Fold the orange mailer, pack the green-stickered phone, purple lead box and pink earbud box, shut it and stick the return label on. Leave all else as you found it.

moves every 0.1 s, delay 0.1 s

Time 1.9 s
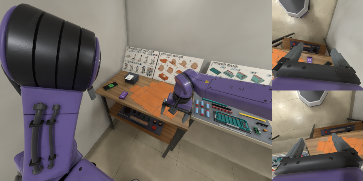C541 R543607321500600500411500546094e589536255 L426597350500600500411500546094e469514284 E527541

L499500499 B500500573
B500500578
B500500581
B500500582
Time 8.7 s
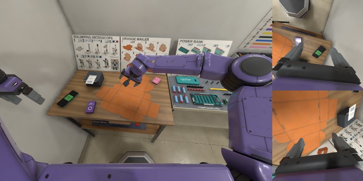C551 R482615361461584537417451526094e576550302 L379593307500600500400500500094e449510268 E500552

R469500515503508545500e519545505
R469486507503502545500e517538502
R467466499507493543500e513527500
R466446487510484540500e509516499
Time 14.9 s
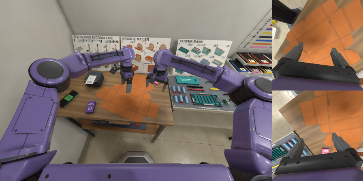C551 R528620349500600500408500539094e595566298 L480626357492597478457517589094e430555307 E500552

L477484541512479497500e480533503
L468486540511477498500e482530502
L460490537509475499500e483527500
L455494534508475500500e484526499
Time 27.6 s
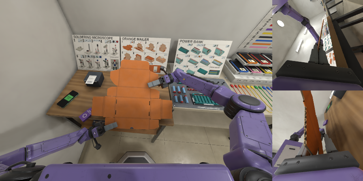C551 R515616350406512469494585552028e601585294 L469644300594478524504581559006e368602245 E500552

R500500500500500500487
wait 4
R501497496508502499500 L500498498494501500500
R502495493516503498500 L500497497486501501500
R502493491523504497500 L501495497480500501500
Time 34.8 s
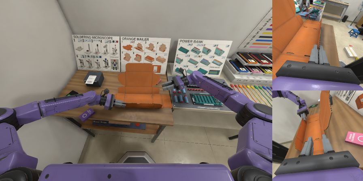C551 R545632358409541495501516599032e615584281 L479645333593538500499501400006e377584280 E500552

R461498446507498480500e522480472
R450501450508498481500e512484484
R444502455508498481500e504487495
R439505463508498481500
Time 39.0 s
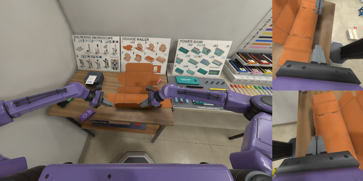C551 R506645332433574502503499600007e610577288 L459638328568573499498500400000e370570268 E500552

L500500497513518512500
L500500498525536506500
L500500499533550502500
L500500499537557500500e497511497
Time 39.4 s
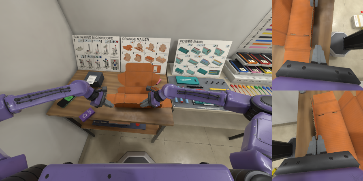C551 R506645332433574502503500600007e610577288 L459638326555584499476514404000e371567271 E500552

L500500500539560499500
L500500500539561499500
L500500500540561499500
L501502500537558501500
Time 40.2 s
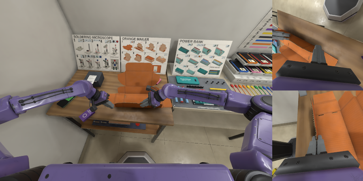C551 R506644332433574502503499600007e610577288 L461642326547588499412547501000e375570277 E500552

L510527513501501514500
L508516523501500511500
L509506531501500509500e528497530
L513502536500499508500
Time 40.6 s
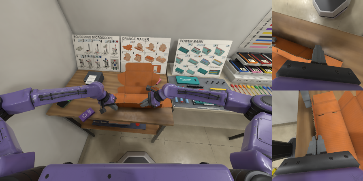C551 R506644332433574502503500600007e610577288 L464650330532595499405532503000e383568287 E500552

L522500534500499506500
L531500529
L539500519
L543500508e533500522
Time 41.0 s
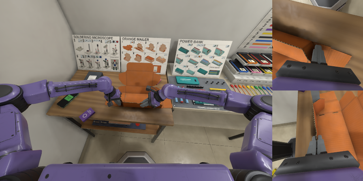C551 R506645332433574503504499600007e610577288 L471651340526597499403526502000e394568296 E500552

L541499493e526500516
L538499482
L526499482
L514500488
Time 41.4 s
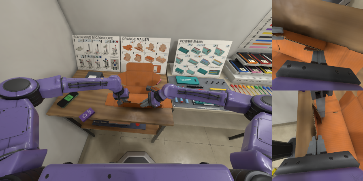C551 R506645332433575502503499600007e609577288 L483651339525597499403525502000e401567301 E500552

L506500494
L501499499
L497493510
L493486522
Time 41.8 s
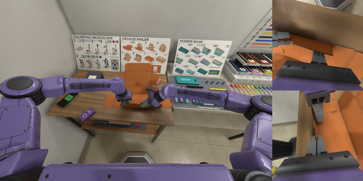C551 R506645332433575501502500600007e610577288 L485651337526597500403526502000e402567301 E500552

L488478528
L486474525e496495497
L489479517
hold
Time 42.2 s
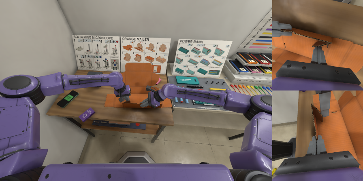C551 R506645332433574502503500600007e610577288 L482644345526597500403526502000e401565300 E500552

hold
hold
hold
hold
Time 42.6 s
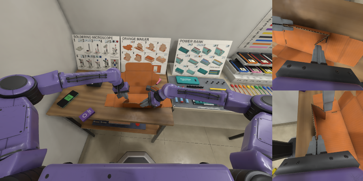C551 R506644332433574502503499600007e610577288 L481642346526597500403526502000e401564300 E500552

L491487505500500492500
L482475510500499484500
L466474519500499478500
L455484526500499476500
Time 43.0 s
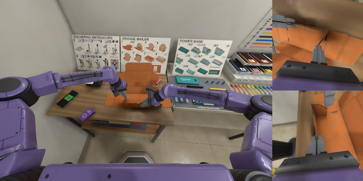C551 R506645332433574502503500600007e609577288 L477637349538593500407538502000e394566296 E500552

L448499534500499477500e468530477
L448511539500499480500e481533485
L456521542500500483500e497534498
L466527543500500486500e511532509
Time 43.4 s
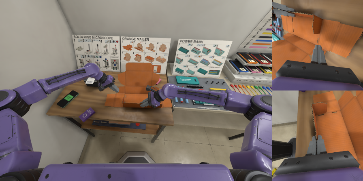C551 R506645332433574502503499600007e610577288 L461638360558582499418558501000e386575291 E500552

L481530542500500489500e523530517
L494529539500500492500e530527519
L506525529501499494500
L514519518501499494500
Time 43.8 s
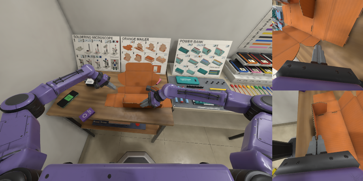C551 R506645332433574502503500600007e610577288 L457647372566575499425566501000e394584296 E500552

L518513507501499495500
L520509499501499495500
L516506488503497496500
L511503476506495497500
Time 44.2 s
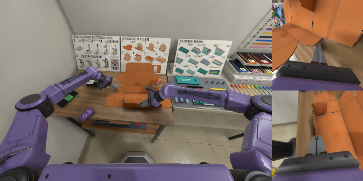C551 R506645332433574502503500600007e610577288 L462650374570571500429570501000e397587297 E500552

L508499467509491498500
L510494464512488501500
L516491468514486505500e467480473
L521490474515486510500
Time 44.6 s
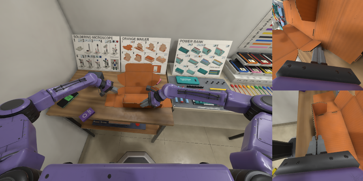C551 R506645332433574502503500600007e610577288 L465650364568571517428569501000e384583288 E500552

L526490480515488514500
L528491485514490517500e511457512
L530493490512493520500e524459522
L530495496510495522500e534469528
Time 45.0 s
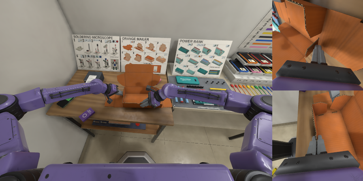C551 R506644332433574502503500600007e610577288 L473647358553577535417556501000e385572289 E500552

L531500506507496524500e546476534
L531505514505498525500
L525508517503499521500
L518508515501500516500
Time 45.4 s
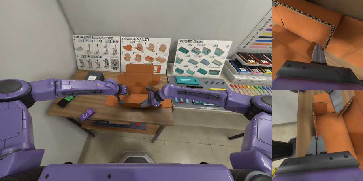C551 R506645332433574503503499600007e610577288 L482649360531585542406534501000e399565300 E500552

hold
L504502506
L501500503501500502500
hold
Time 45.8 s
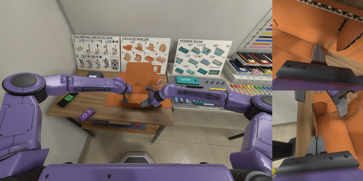C551 R506645332433574503503499600007e610577288 L485650362525587542404527501000e405564302 E500552

hold
hold
hold
L500500498
L498499490
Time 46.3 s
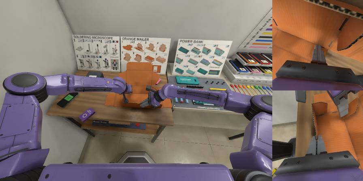C551 R506645332433574503503499600007e610577288 L485650363524587543403526502000e406564303 E500552

L495496480
L489487470
L485478465499500499500
L488472468494502495500e469488479
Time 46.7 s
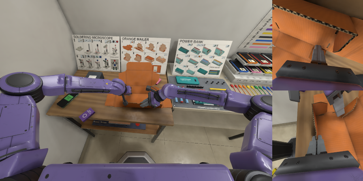C551 R506645332433574502503500600007e610577288 L483648357524587543403526502000e401561299 E500552

L494472473489504490500e470493479
L500474478485505485500e473500481
L504477481483507483500e473507482
L507481479483508481500
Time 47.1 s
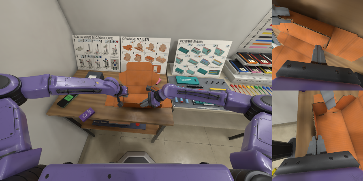C551 R506645332433574502503499600007e610577288 L481640349532588535406534502000e394559295 E500552

L509485475484509480500
L511490471484509479500
L512493469485510480500
L512495472487509482500
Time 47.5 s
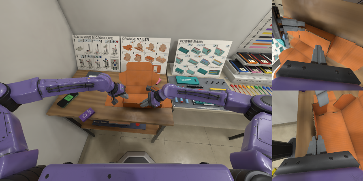C551 R506645332433574502503499600007e610577288 L483635340554583513416554502000e385566289 E500552

L510497478488504485500
L506498486480487490500
L503499493468470494510e499499499
L501500497458456498509e502489501
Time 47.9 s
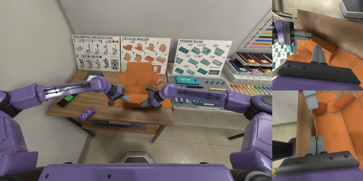C551 R506645332433574502503499600007e610577288 L486634333566575501425566491000e383569287 E500552

L500500499453450499513
L500500500452447500500
L500500500452446500515
L500500500452446500500e509477503
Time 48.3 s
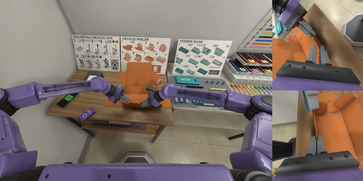C551 R506645332433574502503500600007e610577288 L486634333567574499449546427028e385563288 E500552

L500500500454449500500
L500500500466462500500
hold
hold
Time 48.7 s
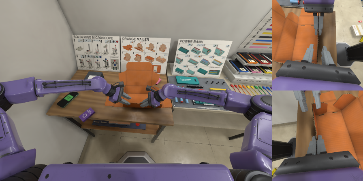C551 R506645332433574502503500600007e610577288 L486634333567574500494505400030e388557289 E500552

hold
hold
hold
R500502500 L513514501500501500500
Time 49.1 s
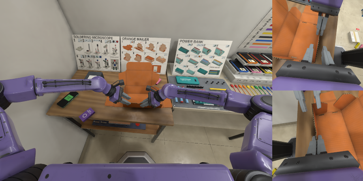C551 R506645332433574502503500600007e610577288 L486634333567574500499501400030e388557289 E500552

L524527501500502500500
L530534501
L527530501e523516521
L518520500500501500500
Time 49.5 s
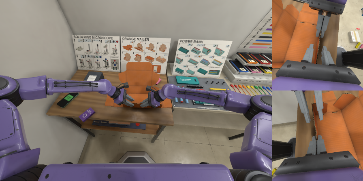C551 R506645332433574502503500600007e609577288 L494642333567574498497500400030e394560295 E500552

hold
hold
L500501500500500500470
R500501500
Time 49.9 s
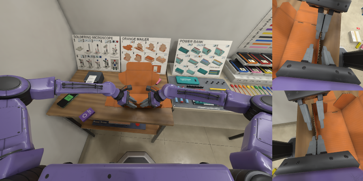C551 R506645332433574502503500600007e610577288 L496645333567574498496500400028e396562297 E500552

hold
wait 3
R501499499500500500517
R509490499
R519478499
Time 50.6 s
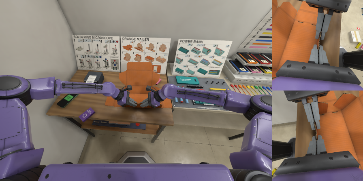C551 R506645332433575503503500600024e610577287 L496645333567574498497501400006e396562297 E500552

R533470496499500497500e522489476
R545468493499500494495
R556478486499500488500
R562489481499500483490
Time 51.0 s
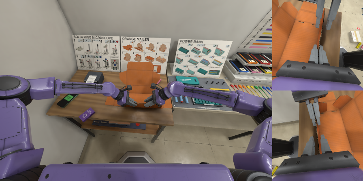C551 R516637331436577503504500600019e617573279 L496645333567574498497501400006e396562297 E500552

R558499479499500482500
R549502481501497484493
R533502487510481489500e510501481
R518501493521462493500e506506489
